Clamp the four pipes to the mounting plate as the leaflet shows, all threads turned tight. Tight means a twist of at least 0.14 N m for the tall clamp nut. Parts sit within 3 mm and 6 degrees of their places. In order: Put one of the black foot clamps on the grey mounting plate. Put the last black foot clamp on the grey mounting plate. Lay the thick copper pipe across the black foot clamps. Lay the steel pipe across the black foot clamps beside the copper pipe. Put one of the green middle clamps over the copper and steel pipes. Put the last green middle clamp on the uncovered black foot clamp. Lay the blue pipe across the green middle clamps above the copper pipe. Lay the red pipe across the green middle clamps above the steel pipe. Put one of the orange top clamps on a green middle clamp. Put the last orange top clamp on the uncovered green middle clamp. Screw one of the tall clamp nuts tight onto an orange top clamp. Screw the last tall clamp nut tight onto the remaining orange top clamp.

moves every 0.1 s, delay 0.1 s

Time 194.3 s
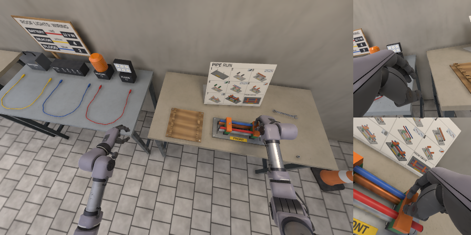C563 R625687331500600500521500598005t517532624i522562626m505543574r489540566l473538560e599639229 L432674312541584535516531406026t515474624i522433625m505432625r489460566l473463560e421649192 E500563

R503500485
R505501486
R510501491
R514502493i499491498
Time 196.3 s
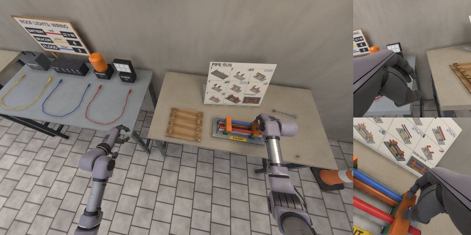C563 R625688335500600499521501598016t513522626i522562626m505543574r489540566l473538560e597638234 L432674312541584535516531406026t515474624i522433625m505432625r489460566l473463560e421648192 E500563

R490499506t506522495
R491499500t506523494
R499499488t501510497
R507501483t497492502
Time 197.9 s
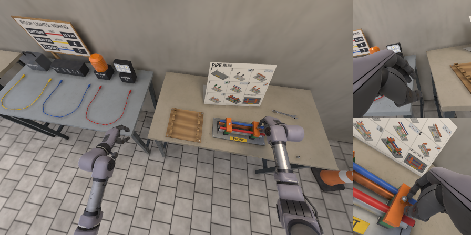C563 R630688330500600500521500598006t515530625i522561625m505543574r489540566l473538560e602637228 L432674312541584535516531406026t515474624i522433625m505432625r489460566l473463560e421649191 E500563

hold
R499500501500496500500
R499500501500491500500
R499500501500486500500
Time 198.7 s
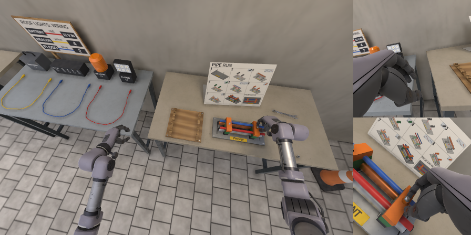C563 R629688330500600500493500600007t515530625i522562626m505543574r489540566l473538560e605635230 L432674312541584535516531406026t515474624i522433625m505432625r489460566l473463560e421649192 E500563

R497500501500482501500
R497500501500482501500
R497500501500482500500
R497500501500484500500
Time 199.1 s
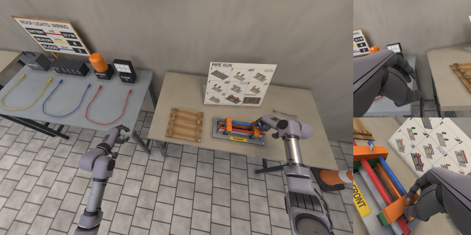C563 R627688331500600500465500594007t515530625i522563626m505543574r489540566l473538560e607631235 L432674312541584535516531406026t515474624i522433625m505432625r489460566l473463560e421649192 E500563

R498500500500488500500
R499500500500493500500
hold
hold
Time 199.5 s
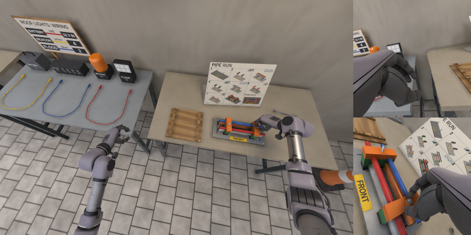C563 R627688331500600500454500589007t515530625i522563626m505543574r489540566l473538560e607629237 L432674312541584535516531406026t515474624i522433625m505432625r489460566l473463560e421649192 E500563

hold
Rt500504500i500498500
Rt500507500i499495500
hold
Rt500504500i499495500
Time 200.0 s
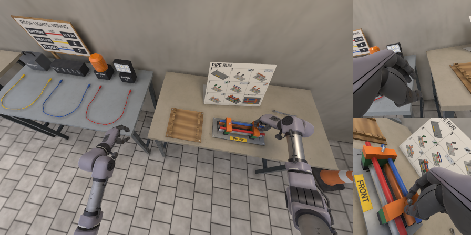C563 R627688331500600500454500589002t515534625i522560626m505543574r489540566l473538560e607629238 L432674312541584535516531406026t515474624i522433625m505432625r489460566l473463560e421649192 E500563

Rt501508497i500494498r500500499
Rt502522491i498480491m500500498r500500497l500500498
Rt505534483i498469482m500500497
Rt506537480i497466479m500500497r500500497l500500497
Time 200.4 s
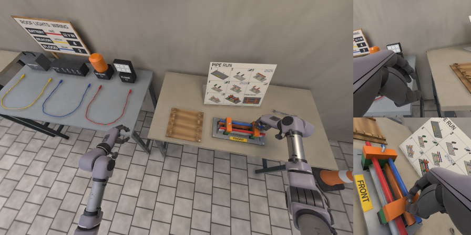C563 R626688331500600500454500589000t513537624i521557625m505543572r489540564l473538558e607629238 L432674312541584535516531406026t515474624i522433625m505432625r489460566l473463560e421649192 E500563

Rm500500497r500500497
Rt510535482m500500497r500500497l500500498
Rt513534482m500500497r500500497l500500498
Rt515534482m500500497r500501497l500500498
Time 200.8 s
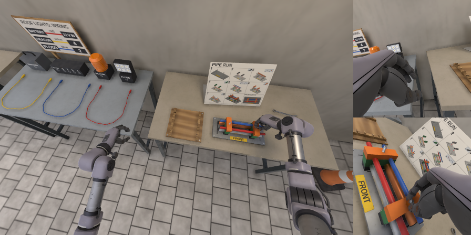C563 R626688331499600500454500589000t507539623i521555624m505543569r489540561l473538556e607629237 L432674312541585535516531406026t515474624i522433625m505432625r489460566l473463560e421649192 E500563

hold
R503499502500501500500m500500497r500501497l500501498
R503499501500508499500
R503499501500515499500t516535481m500501498r500501498l500501498
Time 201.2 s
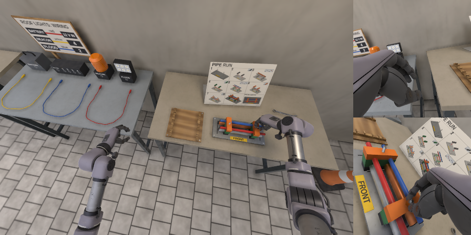C563 R626688331499600500458500591000t508539623i521555624m505543565r488542557l473539553e607630237 L432674312541584535516531406026t515474624i522433625m505432625r489460566l473463560e421649192 E500563

R503499501500519499500
R503498501501520500500
R503499500501520500500t516535481m500501499r500501500l500501499
R503499500500520499500
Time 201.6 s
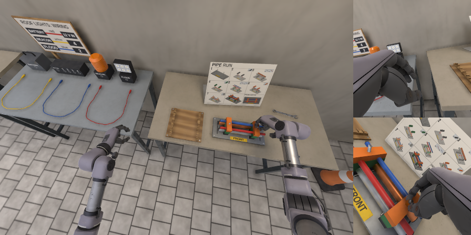C563 R626688331499600500480500598000t509539623i521555624m505544564r488543556l472539552e606633232 L432674312541585535516531406026t515474624i522433625m505432625r489460566l473463560e421649192 E500563

R503499500500520499500
R503499500500520499500
R503499500500520500500t517536481i498468480
R503499500500521499500
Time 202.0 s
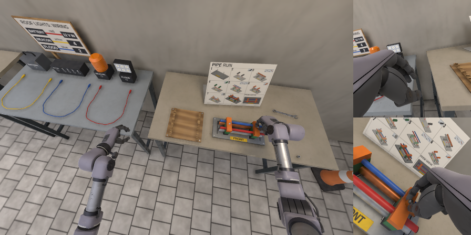C563 R626688331499600500511500599000t509539623i521555624m505545563r488543556l472540551e601637229 L432674312541585535516531406026t515474624i522433625m505432625r489460566l473463560e421649192 E500563

R503499499500521499500
R502499499500519499500
R502499499500512500500
hold
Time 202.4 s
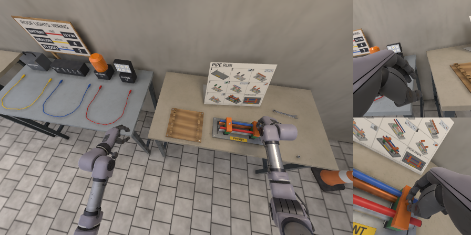C563 R626688331500600500534500594000t510538624i521556625m505545563r488543556l472540551e598639229 L432674312541584535516531406026t515474624i522433625m505432625r489460566l473463560e421649192 E500563

Rt517537480i498467479
hold
R502499500500501499500
R502499500500507499500
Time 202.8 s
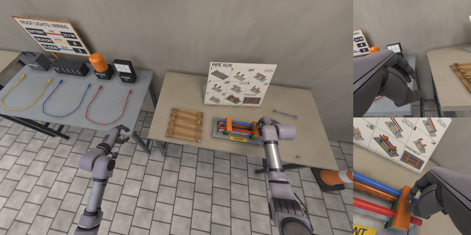C563 R627688331499600500535500594000t512538624i521556625m505545563r488543556l472540551e597640229 L432674312541584535516531406026t515474624i522433625m505432625r489460566l473463560e421649192 E500563

R501499499500514500500
R501499499500517500500
R501499499500518500500
R501499499500518499500
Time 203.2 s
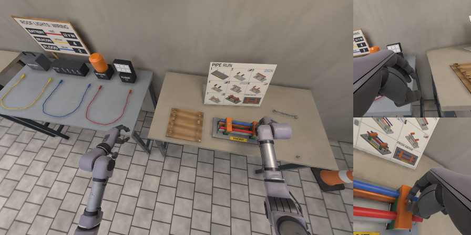C563 R627688330500600501554500584000t512538624i521556625m505545563r488543556l472540551e593641230 L432674312541584535516531406026t515474624i522433625m505432625r489460566l473463560e421649192 E500563

R501499499499518499500
R501499499499518500500
R501499499500517500500
R501499499500511500500
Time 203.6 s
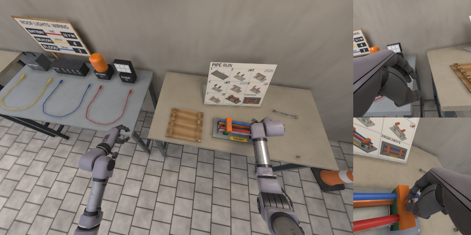C563 R627688330500600500573500568000t512538624i521556625m505545563r488543556l472540551e588642234 L432674312541584535516531406026t515474624i522433625m505432625r489460566l473463560e421649192 E500563

hold
Rt517537479i498466479
R501499499500501499500
hold
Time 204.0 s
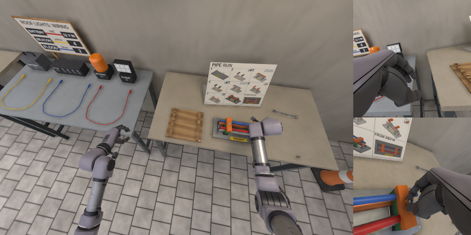C563 R626688330500600500576500565000t512538624i521556625m505545563r488543556l472540551e587642234 L432674312541584535516531406026t515474624i522433625m505432625r489460566l473463560e421649192 E500563

hold
Rt513529486i498473485
Rt505510497i499490496
Rt500499500i500501500
hold
Rt501500500
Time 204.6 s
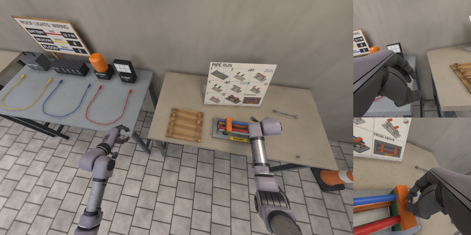C563 R627688330501600500576499565001t512536624i521559625m505545563r488543556l472540551e587642234 L432674312541584535516531406026t515474624i522433625m505432625r489460566l473463560e421649192 E500563

Rt501500500i500500499
Rt500498499i500502499
Rt502492500i501506500m500499503r500499503l500499502
Rt502490500i501510501m500500506r500498506l501498505
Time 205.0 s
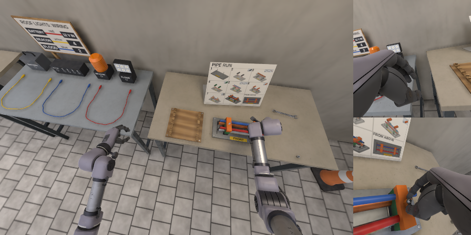C563 R627688330501600500576499565006t512532624i522562625m505545564r488543557l472540552e587642234 L432674312541584535516531406026t515474624i522433625m505432625r489460566l473463560e421649192 E500563

Rt502493500i501507500m500500506r500497507l501498506
Rt501498500i500502500m500500506r500498506l500499505
Ri500498500m500499505r500499504
R500499500m500499504l500500502
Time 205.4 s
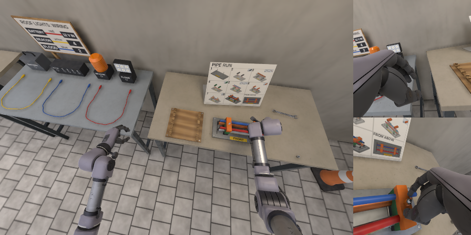C563 R627688330501600500576499565015t514526624i522568625m505544572r489540565l473538558e587642234 L432674312541584535516531406026t515474624i522433625m505432625r489460566l473463560e421649192 E500563

R500491500500499501500
R502481500500498501500r500500501
R508473498500493500500
R517472494500487500500
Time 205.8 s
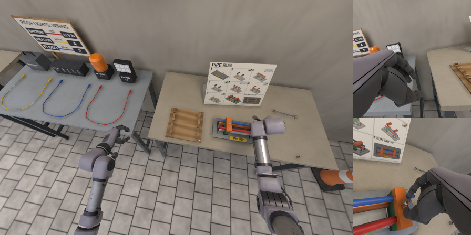C563 R628681330500600501573500568014t514526624i522566625m505544574r489540566l473538559e590641233 L432674312541584535516531406026t515474624i522433625m505432625r489460566l473463560e421649192 E500563

R531481488500483500500
R542492484500481500500
R547497482500481500500
R548497482500481500500
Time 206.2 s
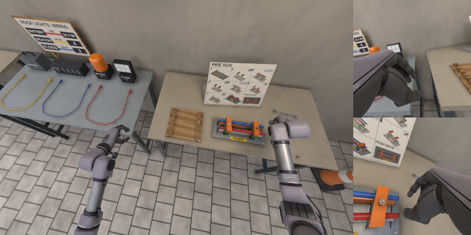C563 R643676324500600500553500585014t514526624i522566625m505544574r489540566l473538559e609633224 L432674312541584535516531406026t515474624i522433625m505432625r489460566l473463560e421648192 E500563

R544497484500483500500
R539497485500485500500
R531498488500488500500
R524498491501491500500
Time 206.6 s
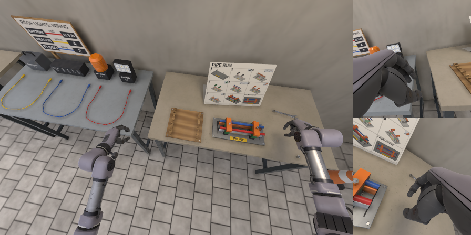C563 R659675318501600500533500594014t514526624i522566625m505544574r489540566l473538559e622622219 L432674312541584535516531406026t515474624i522433625m505432625r489460566l473463560e421648192 E500563

R513499495501495501500
hold
hold
hold
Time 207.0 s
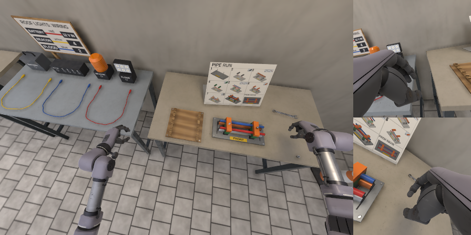C563 R663675317500600501529499596014t514526624i522566625m505544574r489540566l473538559e625619218 L432674312541584535516531406026t515474624i522433625m505432625r489460566l473463560e421649192 E500563

B500499499
B501493489
B503483472
B505473455
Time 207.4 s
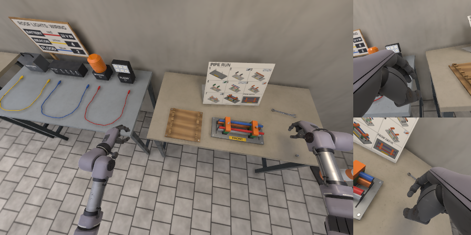C563 R662675317499600501529500596014t514526624i522566625m505544574r489540566l473538559e624619219 L432674312541585535516531406026t515474624i522433625m505432625r489460566l473463560e421649191 E500563

B506467446
B505469450
B504477462
B502489482
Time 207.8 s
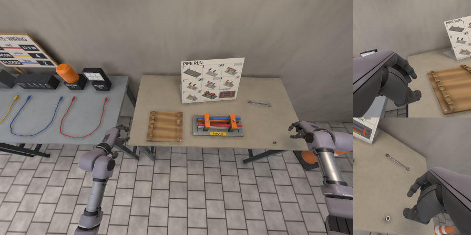C563 R663675317500600501529499596014t514526624i522566625m505544574r489540566l473538559e624619218 L433674312541584535516531406026t515474624i522433625m505432625r489460566l473463560e421649192 E500563

hold
hold
hold
hold
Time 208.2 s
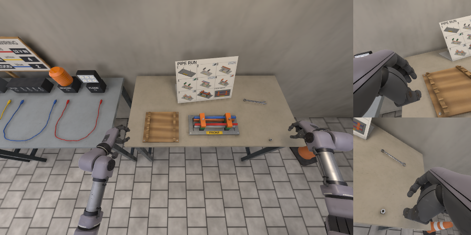C563 R662675317499600501529500596014t514526624i522566625m505544574r489540566l473538559e625619218 L432674312541585535516531406026t515474624i522433625m505432625r489460566l473463560e422649192 E500563

hold
R500500500
hold
hold
R498509501
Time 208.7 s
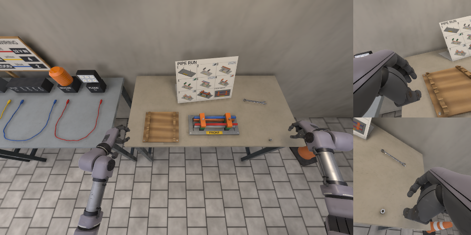C563 R663675317500600501529500596014t514526624i522566625m505544574r489540566l473538559e624619218 L432674312541584535516531406026t515474624i522433625m505432625r489460566l473463560e421649192 E500563

R495519501
R492532502500501500500
R491540502
R490542502500501500500
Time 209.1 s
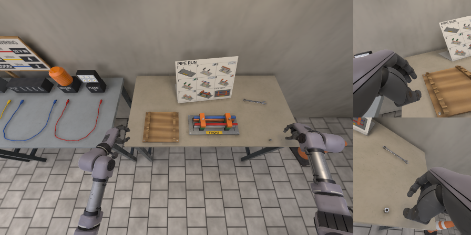C563 R660686318499600501530500595014t514526624i522566625m505544574r489540566l473538559e618626222 L432674312541584535516531406026t515474624i522433625m505432625r489460566l473463560e421649192 E500563

R491539502499501500500
R493531502499501499500
R495523502500501499500
R497513501
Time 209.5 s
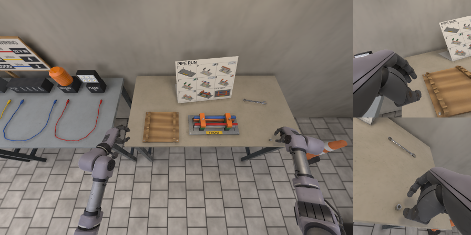C563 R657699318500600500531500595014t514526624i522566625m505544574r489540566l473538559e612630226 L432674312541584535516531406026t515474624i522433625m505432625r489460566l473463560e421649192 E500563

R499505500
hold
hold
R500509500500501500500
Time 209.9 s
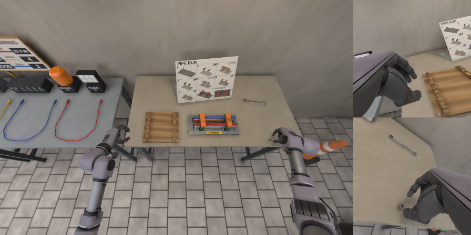C563 R657701318500600500532500595014t514526624i522566625m505544574r489540566l473538559e610631228 L432674312541584535516531406026t515474624i522433625m505432625r489460566l473463560e421649192 E500563

R501517500500502500500
R500520500500502500500
R501516501500502500500
R501512500
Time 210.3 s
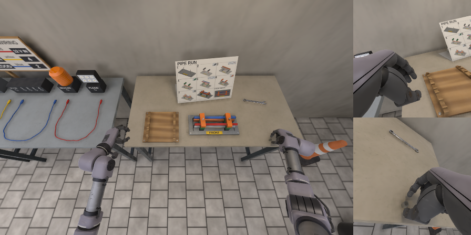C563 R657707318500600500534500594014t514526624i522566625m505544574r489540566l473538559e608632231 L432674312541584535516531406026t515474624i522433625m505432625r489460566l473463560e421649192 E500563

R500507500
hold
hold
hold
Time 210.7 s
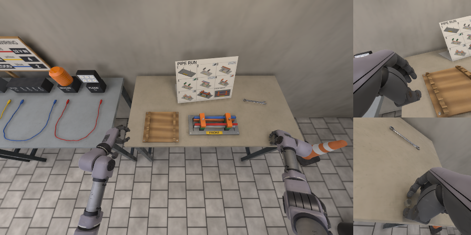C563 R657710318500600500534500594014t514526624i522566625m505544574r489540566l473538559e606632234 L432674312541584535516531406026t515474624i522433625m505432625r489460566l473463560e421649192 E500563

Rt501503500i500497500
Rt501505500i500496500
Ri499496500
Rt500504500i500496500
Rt500504500i500496500
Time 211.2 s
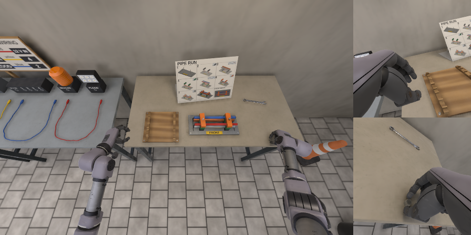C563 R657710318500600500534500594007t515531624i522562625m505544574r489540566l473538559e606632234 L432674312541584535516531406026t515474624i522433625m505432625r489460566l473463560e421649192 E500563

Rt500504500i500496500
Rt500504500i500495500
Rt499500500i500498500
Rt500505498i499495498r500500499
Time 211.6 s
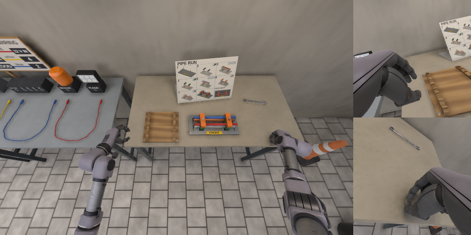C563 R657710318500600500534500594002t515534625i521558626m505544574r489540566l473538559e606632234 L432674312541584535516531406026t515474624i522433625m505432625r489460566l473463560e421649192 E500563

Rt501511497i499490496m500500497r500500497l500500497
Rt502514495i499487494
Ri499488495m500500497r500500497
R501495501t503514496i499487495m500500497r500500497l500500498
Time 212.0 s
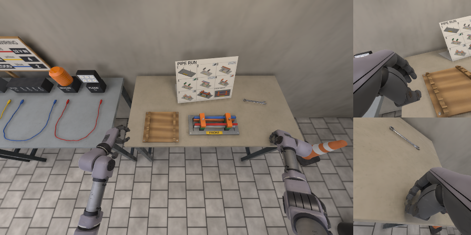C563 R657710318500600500534500594000t514535624i521557625m505544571r489540563l473538556e606632234 L432674312541584535516531406026t515474624i522433625m505432625r489460566l473463560e421649192 E500563

R500486500m500500497r500500497l500500498
R501473500500497500500t504513496m500500497r500500497l500500498
R500462499500492500500
R499455501500488500500m500500497r500501497l500501498
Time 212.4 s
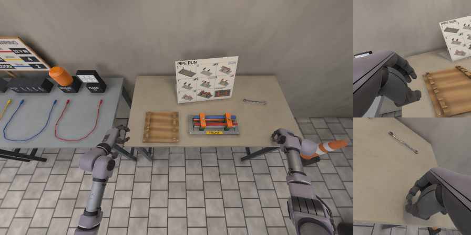C563 R657700318500600500530500595000t514536624i521557625m505544567r489540559l473538554e611631228 L432674312541584535516531406026t515474624i522433625m505432625r489460566l473463560e421649192 E500563

R496454502500485500500
R489459505500483501500m500500497r500501498l500501498
R479468510500482501500
R468478515500482501500m500501498r500501499l500501499
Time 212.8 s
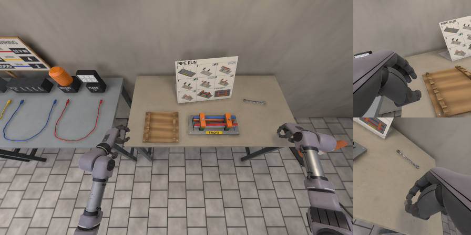C563 R654685320501600500511500599000t514536624i521557625m505544564r488541557l473539552e618626223 L432674312541584535516531406026t515474624i522433625m505432625r489460566l473463560e421649192 E500563

R458487519500482501500
R454492521500482501500
R453494522500482500500
R455494522500483500500
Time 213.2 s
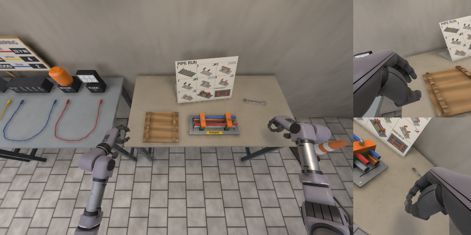C563 R635679329500600500482500598000t514536624i521557625m505545563r488542556l472540551e613628229 L432674312541584535516531406026t515474624i522433625m505432625r489460566l473463560e421649192 E500563

R459494519500485500500
R465495516500488500500
R472496513500490501500
R481498509500493501500
